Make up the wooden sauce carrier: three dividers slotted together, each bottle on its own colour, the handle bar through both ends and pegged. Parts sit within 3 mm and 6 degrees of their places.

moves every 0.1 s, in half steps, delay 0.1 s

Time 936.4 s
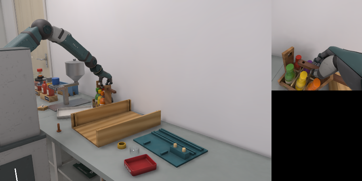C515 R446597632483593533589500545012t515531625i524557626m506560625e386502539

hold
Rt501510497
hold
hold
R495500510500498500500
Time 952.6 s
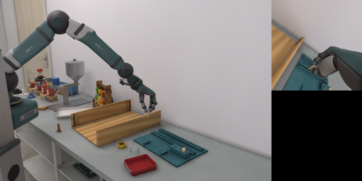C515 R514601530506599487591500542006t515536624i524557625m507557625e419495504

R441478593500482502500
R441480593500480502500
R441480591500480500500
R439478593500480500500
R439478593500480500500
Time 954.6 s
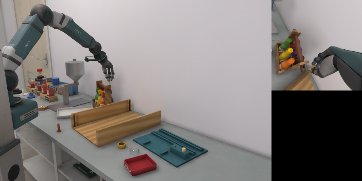C515 R456580616514599492545501589006t516536624i524558625m506557625e391486531

hold
hold
hold
R500500502
hold
R500500500
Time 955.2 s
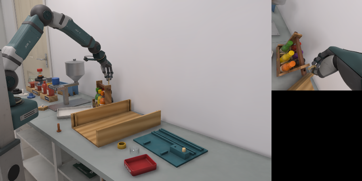C515 R455580618514599493544501590006t516536624i524558625m506557625e391486532

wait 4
R502500500
hold
hold
hold
R498504500
R498510498502500498500
R498518498
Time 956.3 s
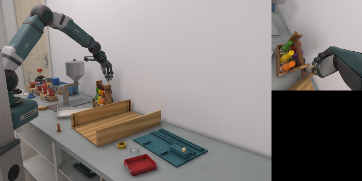C515 R455580618514599493544500590006t516536624i524558625m506557625e391486532

R498522496
R500520498
R500514500
hold
hold
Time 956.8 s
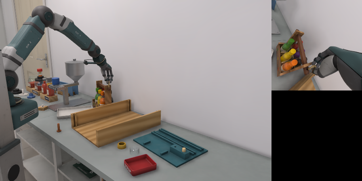C515 R455585618514599494544499590006t516536624i524558625m506557625e392487533

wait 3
R500500500502500498500t501513496i498491497
R498502498
R498502498502500498500
R500504500
R500508500
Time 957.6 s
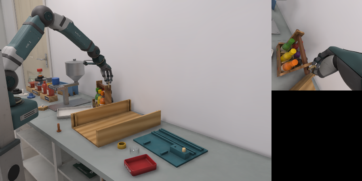C515 R455585618515599495544498590006t515536624i524557625m506557625e391487533

R500510500
R500512500
R500514500
R500514500
R500514500
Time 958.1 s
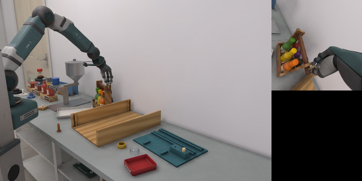C515 R455587618516599495544497590006t515536624i524557625m506557625e392488534

hold
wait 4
R500504500
R500502500t501512496i498493497m500495498
R500502500t501511497
Ri498493498m500496498
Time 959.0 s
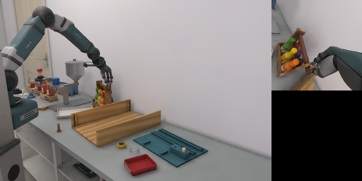C515 R455588618516599495544497590006t515536624i524557625m506557625e392488534

Rt501510497
Ri499493498
Rt501508497i499495498m500497498
Rt500503499i500498499m500499499
Rt500499500i500501500m500501500
Rt500497500i500503500m500503500
Rt500495500i500505500m500505500
Rm500504500
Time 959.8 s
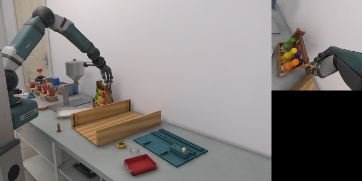C515 R455588618516599495544497590009t515534624i524559626m507558625e392488534

Rt500498500m500503500
hold
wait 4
R500498500
R500488500
R500480500502502500500
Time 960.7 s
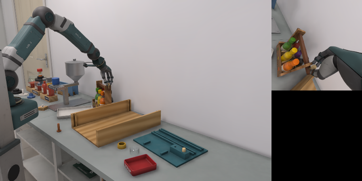C515 R455588618516599495544497590017t515531624i524563626m507563625e392488534

R502482498504508504500
R504488498505514511500
R506492499507520515500
R506494499509524515500
R504496498509524515500
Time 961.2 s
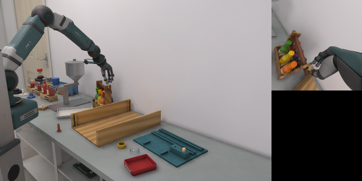C515 R455584618509600498552497585017t515531624i524563626m507563625e392487533

R504498498509524515500
R504500498507520513500
R502500498505516511500
R502500498503510506500
R502500498502506504500
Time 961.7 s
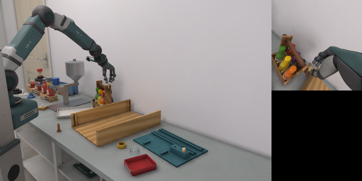C515 R456584617497600504568499573017t515531624i524563626m507563625e392487532

hold
hold
hold
Rt500505500i500494500m500495500
hold
Rt500505500i500494500
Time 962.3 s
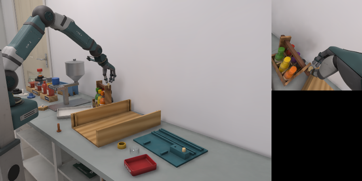C515 R456584617495600505570500572013t515532624i524561626m507561625e393487532

Rt500504500i499494500m500495500
Rt500504500i500494500m500495500
Rt500504500i500494499m500495500
Rt500504500i500496499m500495500
Rt500504500
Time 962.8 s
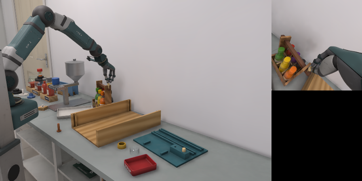C515 R456584617495600505570500572000t515539624i524552625m507553625e393487532

Rt500501500m500499500
Rt501505498i499497499m499498498
Rt501510497i498495499m499495498
Rt501513495i498493498m499494497
Rt501505498i499497499m500498499
R498504500t501502499i500498499m500499499
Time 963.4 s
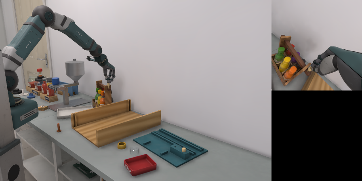C515 R456584617495600505570500572000t515543624i523550626m506550625e393487532

R498506500m500499500
R498508500
R498510500
R498510498
R498512498t500505499i499497499m500498499
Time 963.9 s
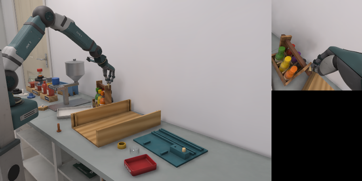C515 R455585617495600505570500572000t515542624i524550625m506550625e393488533

R498516498500500500500i499496499
R498518498t501506499
R498520500t501507498m500497499
R500522500t501508497i498496498m500497498
R500522500
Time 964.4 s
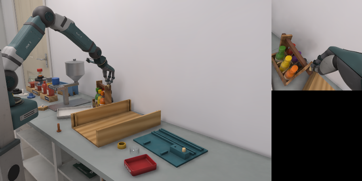C515 R455587617495600505570499572000t515542624i524550625m506550625e393488533

R500522500t501509496i498494497m500496497
R500520500t501510496m500495497
R500520498
R500522498
R498526498
